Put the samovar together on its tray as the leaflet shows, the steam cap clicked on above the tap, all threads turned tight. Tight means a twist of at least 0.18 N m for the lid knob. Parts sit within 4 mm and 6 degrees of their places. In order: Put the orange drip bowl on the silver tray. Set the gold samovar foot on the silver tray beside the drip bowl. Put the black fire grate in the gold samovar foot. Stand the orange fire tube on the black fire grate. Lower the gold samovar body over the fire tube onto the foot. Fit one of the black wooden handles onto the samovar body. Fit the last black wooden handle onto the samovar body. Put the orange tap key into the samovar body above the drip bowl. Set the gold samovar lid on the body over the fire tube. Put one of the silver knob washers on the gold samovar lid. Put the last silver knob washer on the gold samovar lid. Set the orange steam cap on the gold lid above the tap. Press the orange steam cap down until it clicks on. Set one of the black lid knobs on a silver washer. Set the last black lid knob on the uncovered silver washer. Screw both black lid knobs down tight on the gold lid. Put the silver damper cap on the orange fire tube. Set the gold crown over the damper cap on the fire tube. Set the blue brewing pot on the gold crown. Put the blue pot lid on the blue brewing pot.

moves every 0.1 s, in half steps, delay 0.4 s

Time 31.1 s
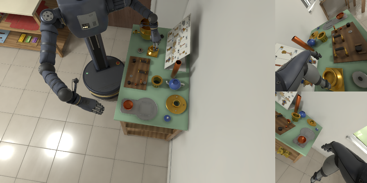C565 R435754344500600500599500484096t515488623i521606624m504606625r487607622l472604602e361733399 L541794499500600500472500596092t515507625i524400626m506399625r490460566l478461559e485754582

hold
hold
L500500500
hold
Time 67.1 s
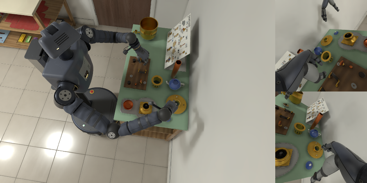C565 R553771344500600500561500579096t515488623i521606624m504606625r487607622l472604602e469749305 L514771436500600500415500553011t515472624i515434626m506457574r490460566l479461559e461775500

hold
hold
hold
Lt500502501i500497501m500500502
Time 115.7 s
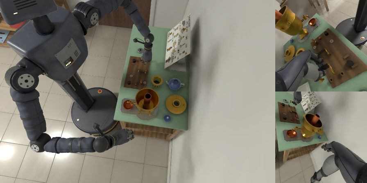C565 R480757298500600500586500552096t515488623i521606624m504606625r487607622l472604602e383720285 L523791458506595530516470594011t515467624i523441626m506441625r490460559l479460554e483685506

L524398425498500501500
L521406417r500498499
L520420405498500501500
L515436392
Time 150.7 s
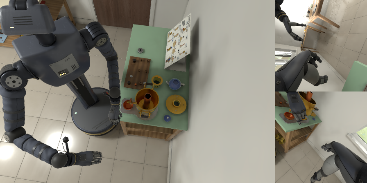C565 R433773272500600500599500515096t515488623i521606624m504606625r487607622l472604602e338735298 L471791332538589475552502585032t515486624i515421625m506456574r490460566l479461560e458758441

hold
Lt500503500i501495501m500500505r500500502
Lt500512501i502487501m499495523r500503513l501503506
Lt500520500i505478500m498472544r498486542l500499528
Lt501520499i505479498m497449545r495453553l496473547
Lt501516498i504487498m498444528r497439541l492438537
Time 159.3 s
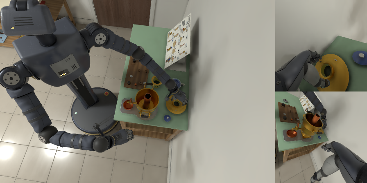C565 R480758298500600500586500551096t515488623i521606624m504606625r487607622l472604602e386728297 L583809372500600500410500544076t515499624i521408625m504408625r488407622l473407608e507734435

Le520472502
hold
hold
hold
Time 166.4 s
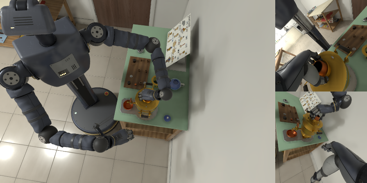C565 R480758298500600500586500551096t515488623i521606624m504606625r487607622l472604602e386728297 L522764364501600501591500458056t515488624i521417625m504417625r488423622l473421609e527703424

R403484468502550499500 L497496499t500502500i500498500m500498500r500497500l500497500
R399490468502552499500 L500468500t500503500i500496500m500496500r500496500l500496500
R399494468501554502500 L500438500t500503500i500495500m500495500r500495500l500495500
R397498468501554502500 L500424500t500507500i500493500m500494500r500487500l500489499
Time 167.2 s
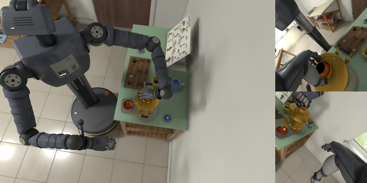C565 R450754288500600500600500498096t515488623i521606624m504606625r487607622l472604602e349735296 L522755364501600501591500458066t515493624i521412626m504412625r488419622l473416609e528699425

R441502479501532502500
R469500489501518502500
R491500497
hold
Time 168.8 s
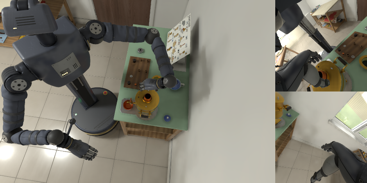C565 R437754284500600500592500462096t515488623i521606624m504606625r487607622l472604602e339735296 L526748380500600501595500469074t515498624i521409626m504409625r487408622l472407607e525697441

L501500502500498500500 B500500578
B500500578
B500500576
B500500572
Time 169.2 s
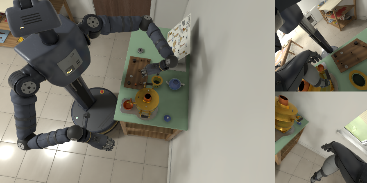C565 R461754296500600500598500483096t515488623i521606624m504606625r487607622l472604602e363735287 L527748409500600501599500490074t515498624i521409626m504409625r487408622l472407607e513697469

B500500566
B500500558
B500500549
R499500498 B500500539
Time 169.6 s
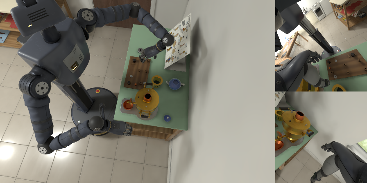C565 R481754313500600500600500503096t515488623i521606624m504606625r487607622l472604602e384735284 L523748436500600501599500511074t515498624i521409626m504409625r487408622l472407607e500697489

B500500528
R499500496 L501498496500502500500 B500500516
R499500496500502500500
R499500496 L501500496
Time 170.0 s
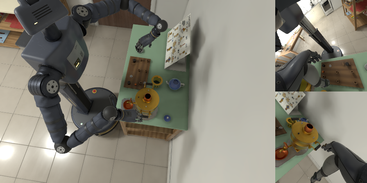C565 R496754330500600500598500521096t515488623i521606624m504606625r487607622l472604602e409735285 L515748459500600501596500529074t515498624i521409626m504409625r487408622l472407607e479697510

hold
hold
hold
Ll501503501
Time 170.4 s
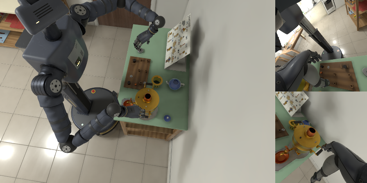C565 R498754333500600500597500523096t515488623i521606624m504606625r487607622l472604602e412735285 L513748463500600501595500531074t515498624i521409626m504409625r487408622l472407607e476697512

Lt500501500i499498500m500503500
Lt500505500i498494500m500521493r500510500l501506502
Lt500510500i496489499m501538477r501538485l503526501
Lt500512499i495490499m502541461r502551460l506549483
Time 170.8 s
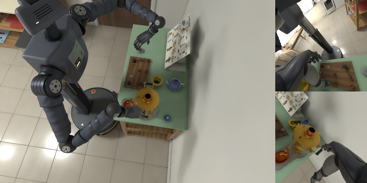C565 R498754333500600500597500523096t515488623i521606624m504606625r487607622l472604602e412735285 L514748462500600501595500530074t515498624i521409626m504409625r487408622l472407608e477697512

Lt500509498i496492498m501527461r502539452l506547459
Li498496499r501515463l502525456
Ll500504468
Lt500501500m500501494r501500495l500498489
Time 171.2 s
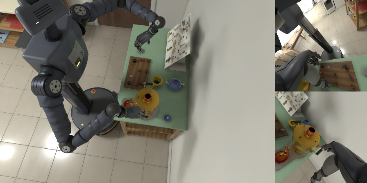C565 R498754332500600500597500523096t515488623i521606624m504606625r487607622l472604602e412735285 L514748462500600501595500530071t515506625i518401625m505438611r488434615l475425610e477697512

Lm501500495r501500498l501500497
Lr500500498l501500498
R499500498 L500502500t501493502i500502501r500500496l500500497
R488502477500494500500 L492524490500492500500t500488501i499510501
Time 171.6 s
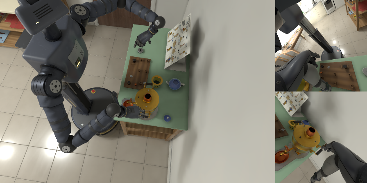C565 R498754332500600500597500523096t515488623i521606624m504606625r487607622l472604602e412735285 L514748462500600501595500530071t515512623i515395624m506457579r489460571l478462563e477697512

R472506448500486500500 L482552478498482501500i499511501
R458508423500480500500 L470576468499476503500t500489499i500512499
R451510409500478500500 L467590462499470503500t500491494i500512490
R449510403500476500500 L466596461498468501500t500488487i501514484
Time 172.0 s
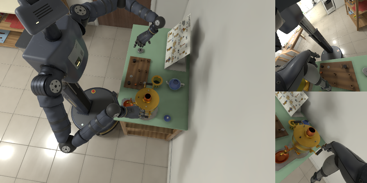C565 R497754332500600500597500524096t515488623i521606624m504606625r487607622l472604602e412734285 L514749462500600501595500531068t515509624i515396624m507457574r490460567l479461560e477697512

R452510404500476500500e423414458 L468598460498468501500t501489484i501512485
R461506418500480500500e443428472 L468598460498468501500t501490487i502510491
R468504435500484500500 L466598461496468501500t500496497i500500499
R481504460500488500500 L467598462496468501500t499496499i500504498m500500499r500499499l501499499e482536495
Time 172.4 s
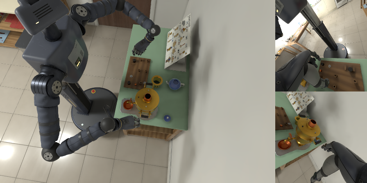C565 R488756315500600500593500538096t515488623i521606624m504606625r487607622l472604602e397723275 L507766455498600500587502549043t515494622i515415620m507457574r490460566l478461559e474703512

L467598462498468501500t500498499i500503500m499500500r500499500l501500500
R499500498 L469596462498468501500i500503499
L469594462497470499500t501499498i500502500l500500501
L477582474497478499500t500498499i500502499
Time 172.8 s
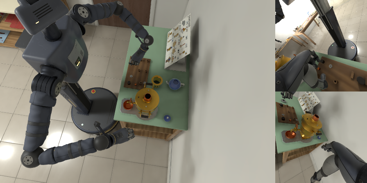C565 R480757298500600500586499551096t515488623i521606624m504606625r487607622l472604602e383706268 L499791445497600498571504571028t516483609i516424609m507457574r490460566l479461559e469714511

L487564485497488499500t500494499i501506498m501500498r500500498l500499498
L496540495t500499500i500501500m501500500r500501500l500500499
L499516498500498500500t500498500i500502500m500500499r500500499
L500504500t500501500i499497501m500500501r500500501l500500501
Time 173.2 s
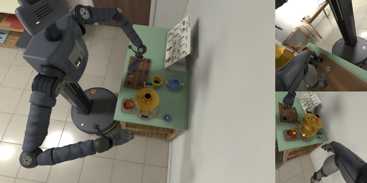C565 R480757298500600500586500552096t515488623i521606624m504606625r487607622l472604602e383706268 L493809438497600496555505583024t516481607i517428608m506457574r490459566l479461560e466721508

Ll500500501
hold
Li500499500
hold
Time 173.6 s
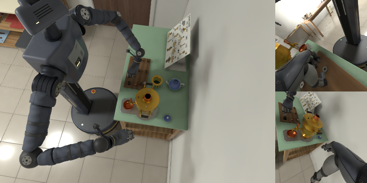C565 R480757298500600500586500552096t515488623i521606624m504606625r487607622l472604602e383706268 L493816437497600496552505585019t516478606i517430607m506457573r490460565l479461559e464726505

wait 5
L499522498
L499542496499500498500
L499540496
L501526497e506508485
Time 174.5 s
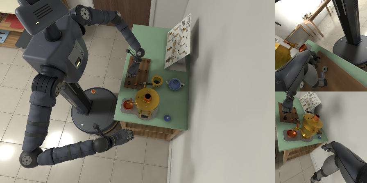C565 R480757298500600500586500552096t515488623i521606624m504606625r487607622l472604602e383706268 L492816437497600496552505585021t516478606i517428607m506457574r490460566l479461559e464726505

L500514500
hold
Lt500500501
hold
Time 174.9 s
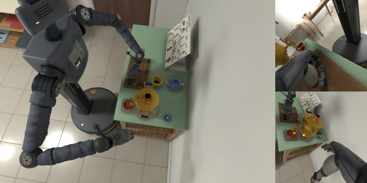C565 R480757298500600500586500552096t515488623i521606624m504606625r487607622l472604602e383706268 L492823436498600495552505585021t516478606i517428607m506457574r490460566l479461559e464730501

Lt501497501i500504500
Lt501496501i501505500
hold
Li501505500
Lt501497501i500505500
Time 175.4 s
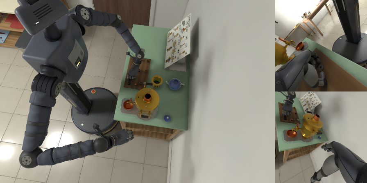C565 R480757298500600500586500552096t515488623i521606624m504606625r487607622l472604602e383706268 L493824436498600496552505585020t516477605i517429607m506457574r490460566l479461559e465730501

Li500505500
Lt500497501i500505500
Lt501497501i501505500
Lt501496501i501505500
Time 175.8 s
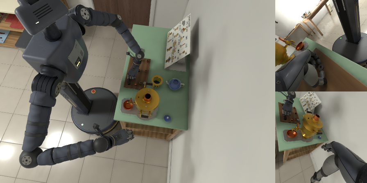C565 R480757298500600500586500552096t515488623i521606624m504606625r487607622l472604602e383706268 L493824436498600496552505585014t517474605i518435608m506457574r490460566l479461559e465730501

L497504499t501500500i500501499
Lt500497499i500503498m500500498r500500498l500500498
Lm500500497r500500497l501500497
Li501505498m500500497
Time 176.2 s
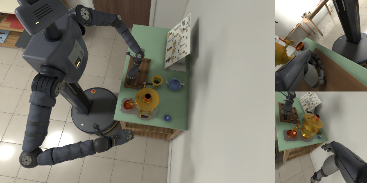C565 R480757298500600500586500552096t515488623i521606624m504606625r487607622l472604602e383706268 L493823436498600496552505585009t517472606i518439608m506457574r490460566l479461559e465730501

Li501505498m500500497r500500497l501499497
Lm500500497r500500497
hold
Lm500500497r500500497l500500498
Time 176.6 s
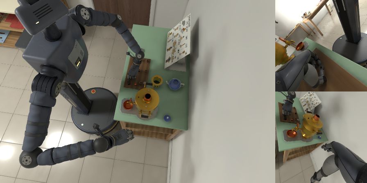C565 R480757298500600500586500552096t515488623i521606624m504606625r487607622l472604602e383706268 L493824436498600496552505585009t517471606i518438608m506457571r490460563l479461557e465730501

L497504499
L497498499m500500497l500500498
L497490499m500499498r499499498l500499499
L500484500
L500476500
L498460492500496500500
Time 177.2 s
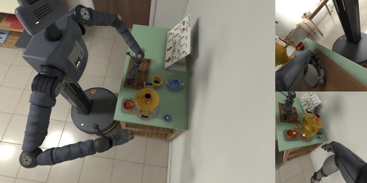C565 R480757298500600500586500552096t515488623i521606624m504606625r487607622l472604602e383706268 L493823436498600496552505585009t517471606i518438608m506456567r491460559l479460553e465730501

L496442482500490500500m500500499r500498499
L493420465500480500500
L490402451500474500500
L488392445498470501500
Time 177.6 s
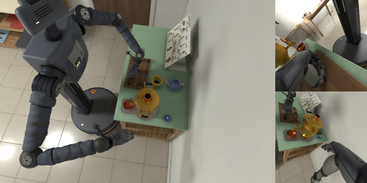C565 R480757298500600500586500552096t515488623i521606624m504606625r487607622l472604602e383706268 L492819436498600496552505585009t517471607i518438608m506456565r490459558l478459553e465727504

L488390443499468503500
L488390443499468503500e511464515
L488392443501468502500
L491394440500468500500
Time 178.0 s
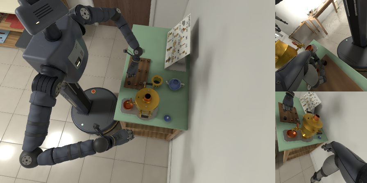C565 R480757298500600500586500552096t515488623i521606624m504606625r487607622l472604602e383706268 L491801427499600495538505592009t517471607i518438608m506456564r490457557l478459553e464719511

L493400433500466500500
L500414418499466503500
L511432404499464503500
L523458391501464502500
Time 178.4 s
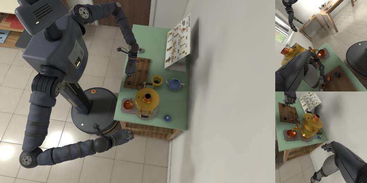C565 R480757298500600500586500552096t515488623i521606624m504606625r487607622l472604602e383706268 L488777415500600495515505599009t517471607i518438608m506456564r490457557l478459553e467713512

L532478384500466500500
L540492384500466500500
L547498388500466500500
L560500394500468500500
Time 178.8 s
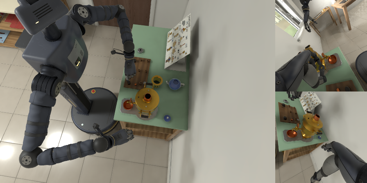C565 R480757298500600500586500552096t515488623i521606624m504606625r487607622l472604602e383706268 L489761399501600495493505600009t517471607i518438608m506456564r490457557l478459553e474716504

L571502401498468501500
L580504409499468498500
L582506416499470498500
L564516439500478500500e508492428
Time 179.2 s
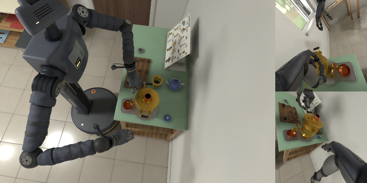C565 R480757298500600500586500552096t515488623i521606624m504606625r487607622l472604602e383706268 L499758371502600496465505594009t517471607i518438608m506456564r490457557l478459553e485726472

L541528464500486500500e501498458
L520524485499492498500
L508512498
hold
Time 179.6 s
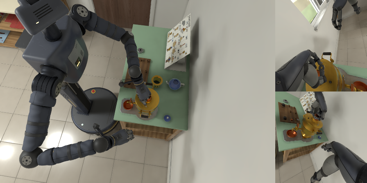C565 R480757297500600500586500552096t515488623i521606624m504606625r487607622l472604602e383706268 L515758352502600496446505584009t517471607i518438608m506456564r490457557l478459553e488725452

L500502500t499497498
hold
hold
hold
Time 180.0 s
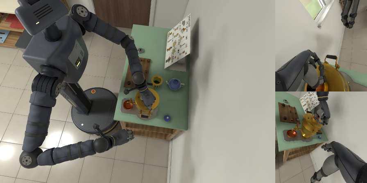C565 R480757298500600500586500552096t515488623i521606624m504606625r487607622l472604602e383706268 L519762349503600496442505581009t517471607i518438608m506456564r490457557l478459553e488726449

hold
L501500502498500507500
L502502499497500516500
L506504498495500518500
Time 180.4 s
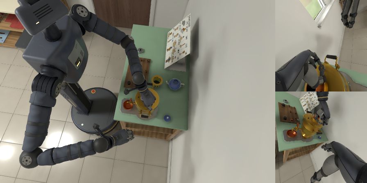C565 R480757297500600500586500552096t515488623i521606624m504606625r487607622l472604602e383706268 L519762348503600496442505581009t517471607i518438608m506456564r490457557l478459553e488726449

L506504498495498518500
L502512499
L500518500499500503500
L498520501
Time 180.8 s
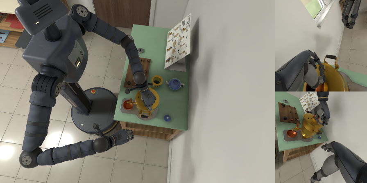C565 R480757298500600500586500552096t515488623i521606624m504606625r487607622l472604602e383706268 L519763348496600494441502581009t517471607i518438608m506456564r490457557l478459553e488726448

L501516502
L501514502
L500512500
L500508500
